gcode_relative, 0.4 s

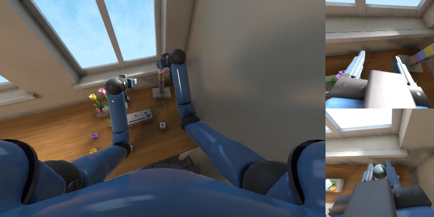R 730 13 1063, 69 36 -63, 47 -88 0, 31. L 635 218 1012, 81 1 -58, 1 -100 0, 72. Base. Head 0 56. Camera 101 0 1492, 56 0 -83, 0 -100 0

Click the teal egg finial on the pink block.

T1 G91 G1 X0.7 Y0.6 Z-15.0 A0.0 B0.0 C0.0 S0.0
